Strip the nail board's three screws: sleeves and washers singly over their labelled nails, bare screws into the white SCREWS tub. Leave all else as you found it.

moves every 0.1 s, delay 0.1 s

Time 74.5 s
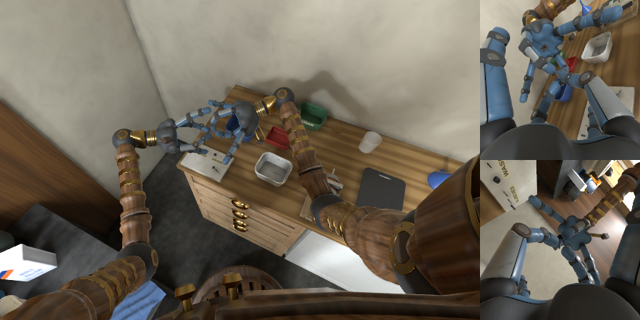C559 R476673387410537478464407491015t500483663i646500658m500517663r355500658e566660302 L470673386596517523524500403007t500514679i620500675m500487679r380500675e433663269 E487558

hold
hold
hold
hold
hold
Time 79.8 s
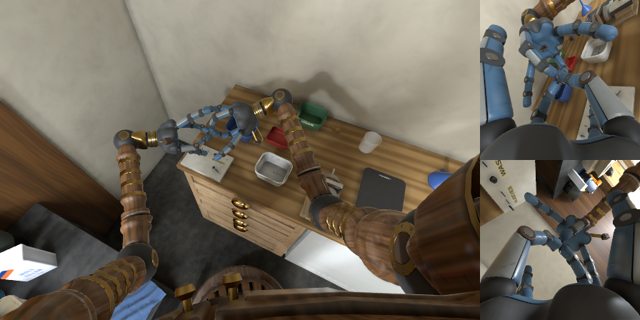C559 R475673387410537478464407491001t500490662i615500677m500511662r379500675e565660302 L471674386596517523524500403006t500513678i623500674m500487678r375500673e433663269 E487558

R495501497
R495501497
R495501497
hold
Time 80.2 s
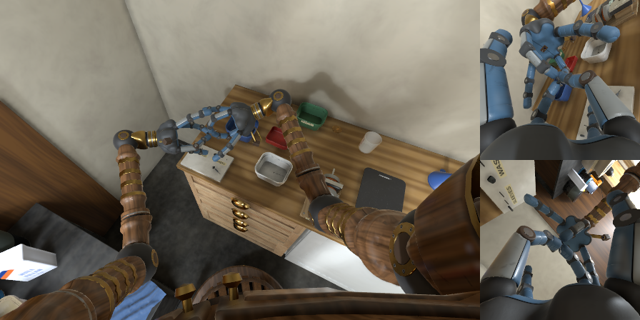C559 R474674386410537478464407491001t500490662i615500677m500510662r379500675e565660301 L470675386596517523524500403006t500513678i617500676m500487678r381500676e433663269 E487558

R499500499
hold
hold
R501498499
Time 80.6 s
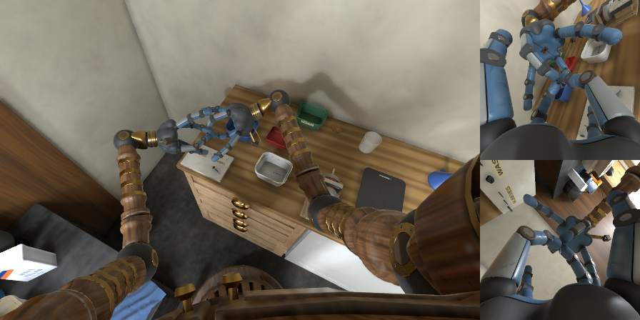C559 R473674386410537478464407491001t500490662i615500677m500510662r379500675e565660301 L470675386596517523524500403006t500513678i617500676m500487678r381500676e433663269 E487558

R504498499
R506497500
R508496501
R509495501
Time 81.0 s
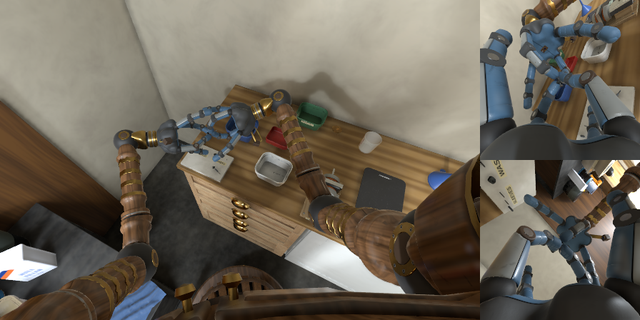C559 R474674387410537478464407491001t500490662i615500677m500511662r379500675e565660301 L471674386596517523524500403006t500513678i617500676m500487678r381500676e433663269 E487558

R510495501
R512494502
R515493503500501500500 L498499499
R519492504499502499500 L491499500501499500500
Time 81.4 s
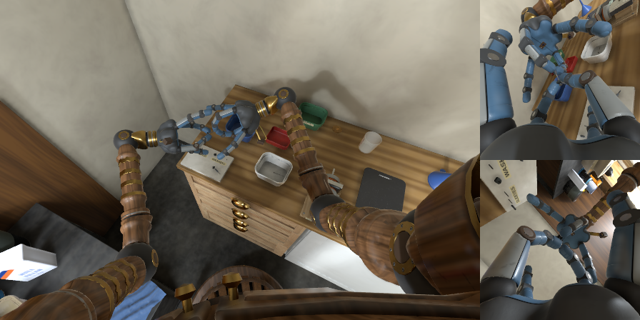C559 R479672388410537478464407491001t500490662i615500677m500511662r379500675e567660302 L470674386596517523524500403006t500513678i617500676m501487678r381500676e433663269 E487558

R520493504498504496500 L480499502501497500500
R508500504495511490500 L462499506500495500500
R493509503491517485500 L447499509500493500500
R484513502489521481500 L439499510500491500500
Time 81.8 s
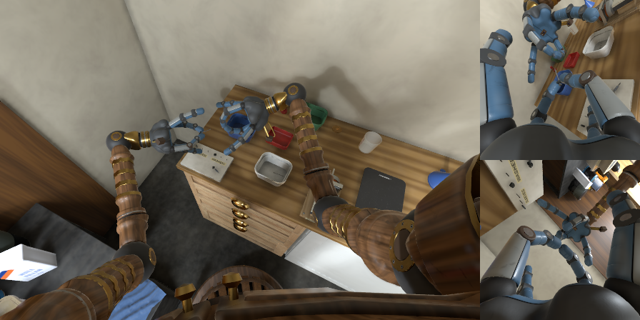C560 R486670390411543485456410499001t500490662i615500677m500511662r379500675e567661300 L461675388595516528528500404006t500513678i617500676m501487678r381500676e431663270 E487558

R480515502489523479500 L437499509500491500500
R479516502489524479500 L438499509500491500500
R479517502489524480500 L440499510500491501500
R480517503489524480500 L445499510500492501500
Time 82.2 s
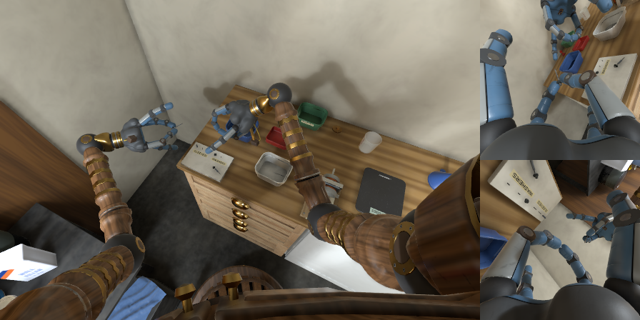C559 R479678393426567504437430533001t500490662i615500677m500511662r379500676e564663296 L433674393590516540541500409006t500513678i617500676m501487678r381500676e424660275 E487558

R480517503489524479500 L452499508500493501500
R479517503489523479500 L470499505499495501500
R479517504489523479500e481481536 L488498502499497500500
R480516504489523479500e476476540 L498499500
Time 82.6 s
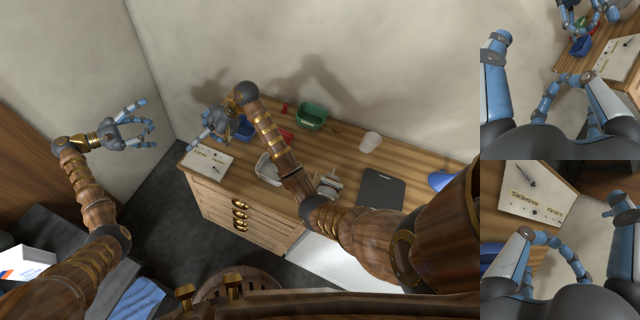C559 R471687395454588512438459567001t500490662i615500677m500511662r379500676e557660304 L413674397586516549550500413006t500513678i617500676m501487678r381500676e416656280 E487558

R481516504489523479500e468472541
R481518504489523480500
R483520504491521482500
R489525502494513488500
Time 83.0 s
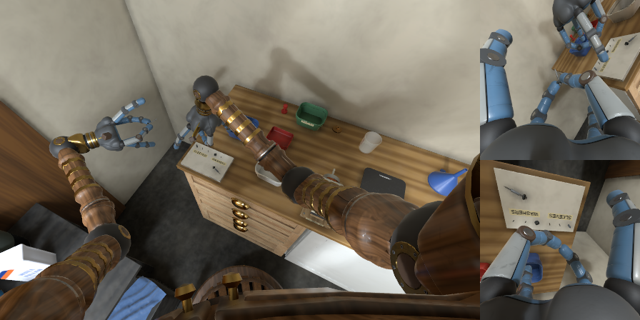C560 R463696397488599505459490591001t500490662i615500677m500511662r379500676e544648321 L412675398585516550551499414006t500513678i617500676m501487678r381500676e416656280 E487558

R495530500497506494500
R500528499 Li499500501m499519488r501500500
R502523498501501501500
R502516498
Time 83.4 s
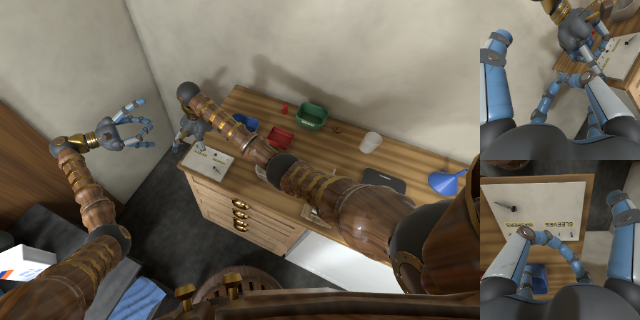C560 R460708398501600499471501596001t500490662i615500677m500511662r379500676e535642325 L412675397585516550551499414006t500513678i616500676m500487678r381500676e417656279 E487558

R501508499 Lr503500501
R501503499
R501500499
hold
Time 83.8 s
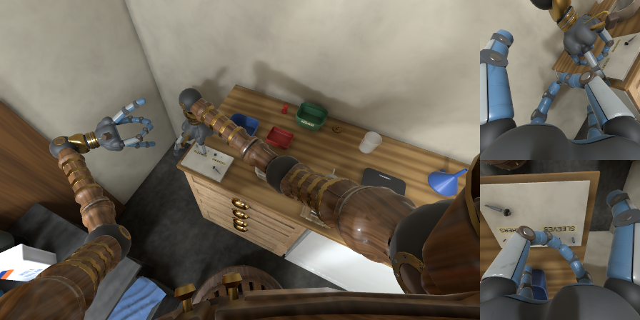C560 R460714398500600500472500596001t500490662i615500677m500511662r379500676e534643324 L412675398585516550551499414006t500513678i616500677m500487678r384500677e416656280 E487558

hold
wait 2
R502499499 L502499499
L503498499
R502499499 L503498499
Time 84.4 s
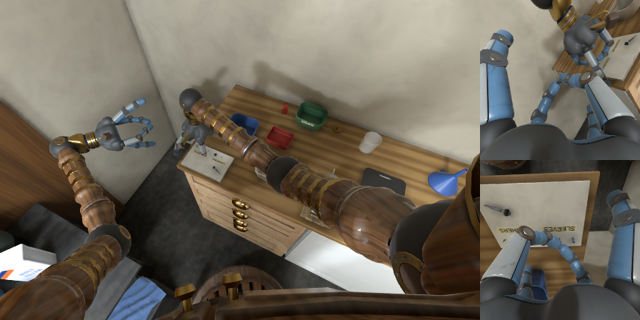C560 R460713398500600500471500596001t500490662i615500677m500511662r379500676e535644324 L412675398585516550551499414006t500513678i616500677m500487678r384500677e416656279 E487558

hold
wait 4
R502500500
R503500500
R503501500
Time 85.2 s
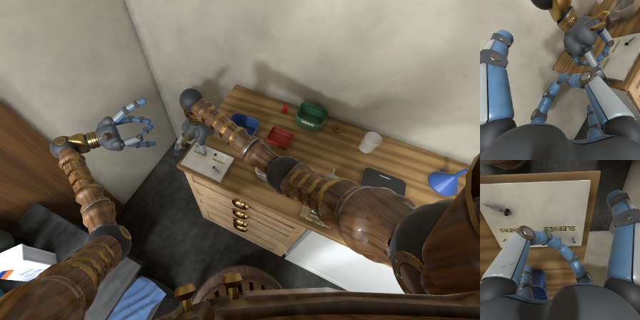C560 R460714398500600500471500596001t500490662i615500677m500511662r379500676e535644324 L412674398585516550551499414006t500513678i616500677m500487678r384500677e417656279 E487558

R503503499
R502504499
R502504499
R502504499
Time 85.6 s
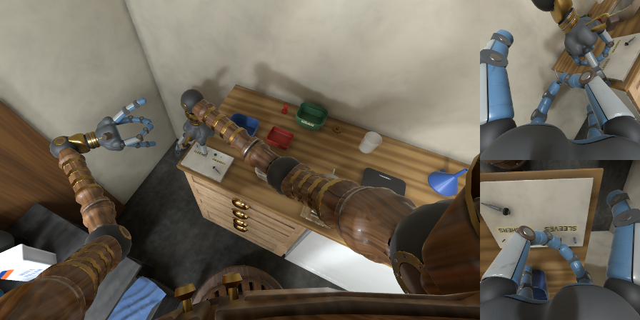C560 R461715398500600500471500596001t500490662i615500677m500510662r379500676e535644324 L412674398585516550551499414006t500513678i616500677m500487678r384500677e416656279 E487558

R501504498
R501504498
hold
hold
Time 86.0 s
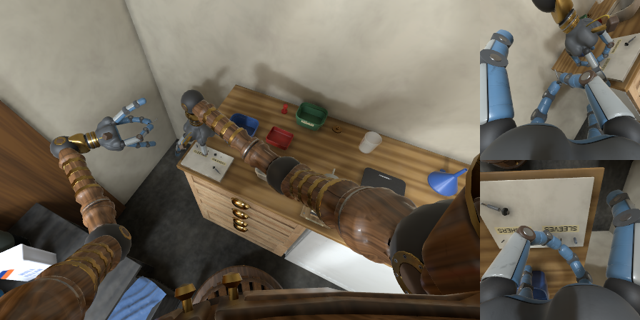C559 R461715399500600500471500596000t500490661i615500677m500510661r379500676e535644324 L412674398585516550551499414006t500513678i616500677m500487678r384500677e416656280 E487558

R501501498
R501498498 Lm501519489
R501497499
R501496499
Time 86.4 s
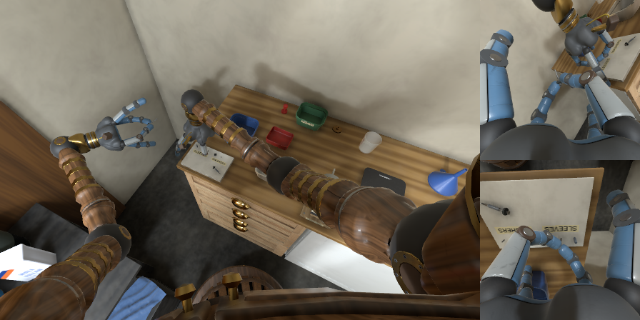C559 R461715399500600500471500596001t500490662i615500677m500510662r379500676e535644324 L412674398585516550551499414006t500513678i616500677m500487678r384500677e416656280 E487558

hold
hold
hold
hold
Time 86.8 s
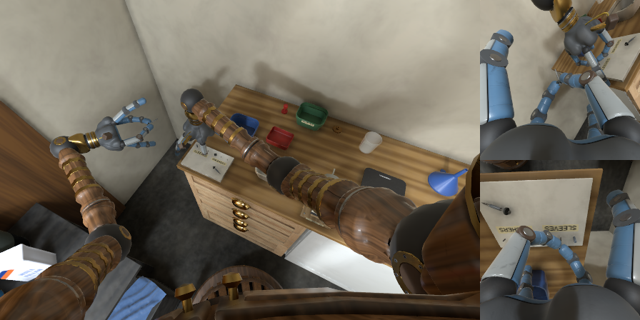C560 R461714398500600500471500596001t500490662i615500677m500511662r379500676e535644324 L412674398585516550551499414006t500513678i616500677m501487679r384500677e416656279 E487558

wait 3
R500499498
R499500498
R499502498
R500503499
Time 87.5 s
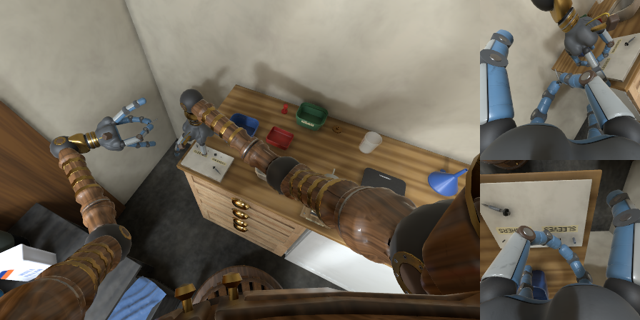C560 R460715398500600500471500596001t500490662i615500677m500511662r379500676e535644324 L412674398585516550551499414006t500513678i616500677m501487679r384500677e416656279 E487558

R501504499 Lt500488494m499519488
R501503499
R501502499
R501500499500500500500
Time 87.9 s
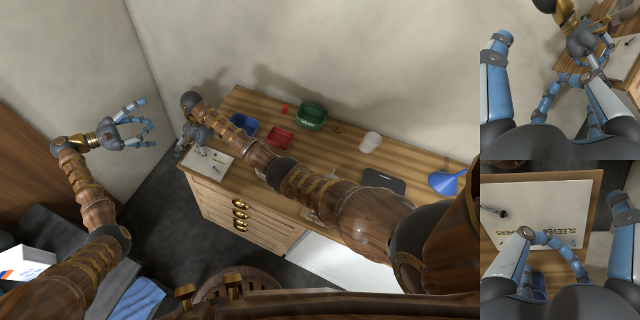C560 R460716398500600500471500596001t500490662i615500677m500511662r379500676e534644324 L412674398585516550551499414006t500513679i616500677m500487678r384500677e416656279 E487558

hold
hold
Rt500502499m501495497
Rt500501499m500498499
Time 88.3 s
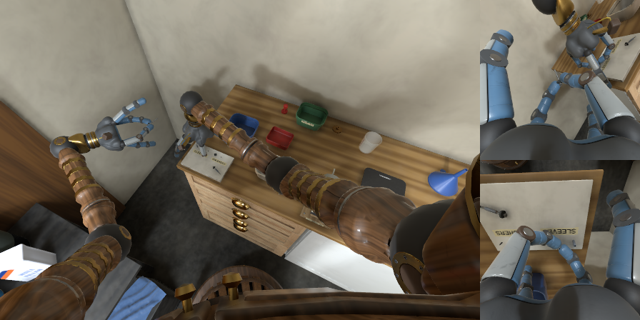C560 R460717398500600500471500596001t500490662i615500677m500511662r379500676e534644324 L412674398585516550551499414006t500513679i616500677m500487678r384500677e417656279 E487558

Rt500499500m500501500
hold
Rt500498499m500502499
Rt500498499m500503499
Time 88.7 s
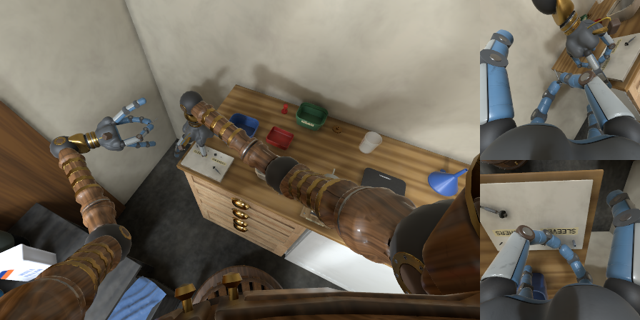C560 R460717398500600500471500596004t500488663i615500677m500512663r379500676e534644324 L412674398585516550551499414006t500513679i616500677m500487678r384500677e416656279 E487558

Rt500497500m500503500
Ri510500495r492500495
Ri520500489r486500491
R502494499i520500488r485500490
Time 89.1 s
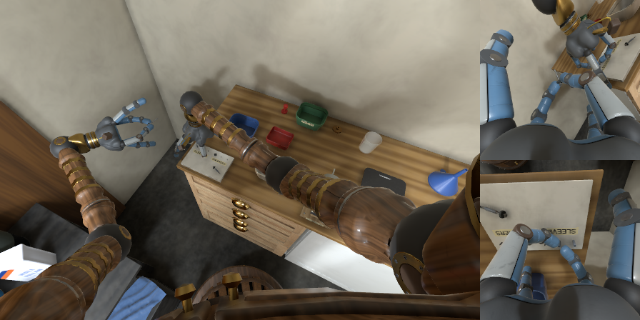C560 R460717398500600500471500596010t500485662i621500674m500515662r375500673e534644324 L412674398585516550551499414006t500513679i616500677m500487678r384500677e417656279 E487558

R502486499t500499501i518500488m500501501r485500489
R502474499500499500500i511500492r488500491
R503465499501497502500i508500494r491500493
R509464498504492507500i504500496e521507497
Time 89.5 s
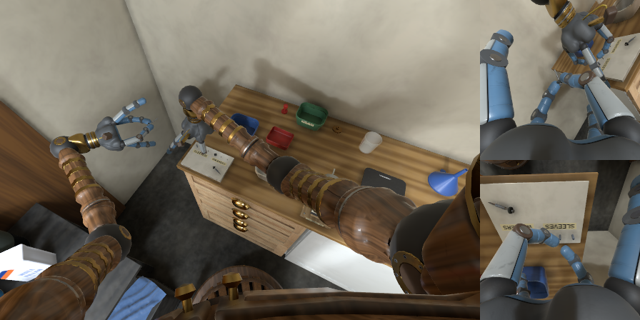C560 R460708398499600501470499595011t500484663i642500661m500515663r357500660e535644324 L412674397585516550551499414006t500513679i616500677m500487678r384500677e417656279 E487558

R516468496507486513500
R522474494509481517500i501500499
R524477494510478519500 L504499499
R524479494511477520500 L514499497501501501500t500487492m500518489
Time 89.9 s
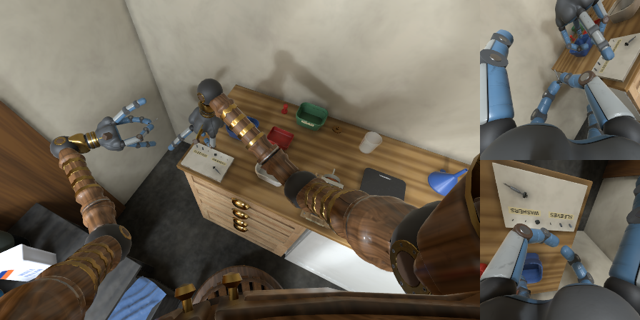C560 R466695397477597510451480585012t500484663i645500658m500516663r354500658e548652316 L413674398585516550550499414006t500513679i616500677m500487678r384500677e416656279 E487558

R524480495511476520500 L526499495501503501500
R524480495511476520500 L542499492500506500500
R524480496511477520500 L555499489500508499500
R523480496511477521500 L560499488500508500500
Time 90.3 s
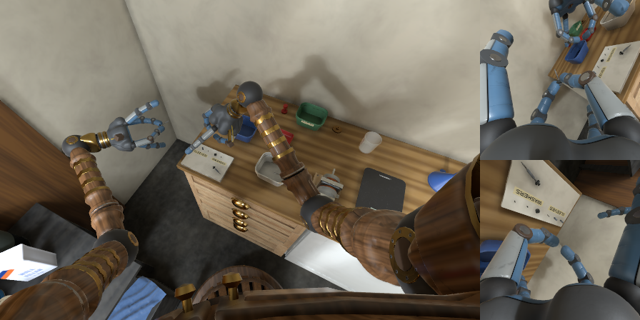C559 R475685395446583512435450557012t500484663i645500658m500516663r354500658e560661301 L427675395588517544545500410006t500513678i616500677m500487678r384500677e421658277 E487558

R523480496511477521500 L561499488500508500500
R523480496511477521500 L561498489500509499500
R523480496511477520500 L559499489500509499500
R522480497511477520500 L554500489500508499500
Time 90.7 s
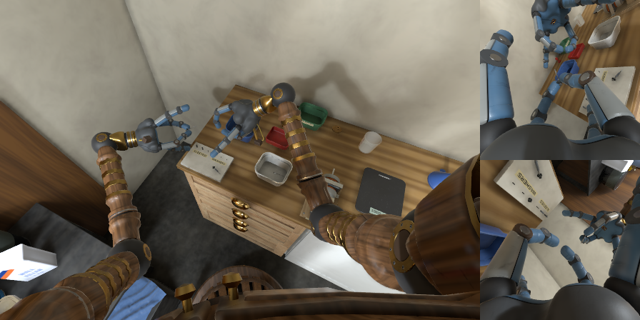C559 R484676393421561500440423522012t500484663i645500658m500516663r354500658e565663296 L454674390593517532533500405006t500513679i616500677m500487678r384500677e429662271 E487558

R521481497510477520500 L546499490501507499500
R517484498508481517500 L529499493501505500500
R512488498506487512500 L513500496
R505493498503493506500 L503499498
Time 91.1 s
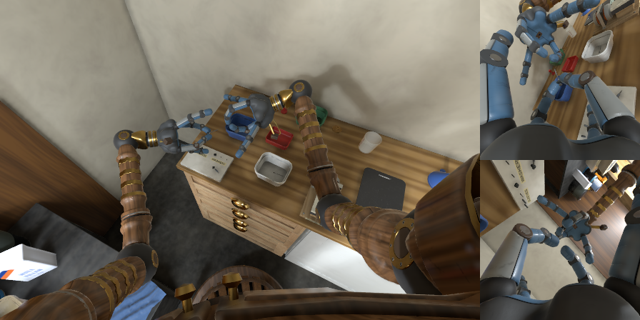C560 R491667391410540482461408494012t500484663i645500658m500516663r354500658e570660302 L471674386596517524524500403006t500513679i616500677m500487678r384500677e433663268 E487558

hold
hold
hold
R500499499
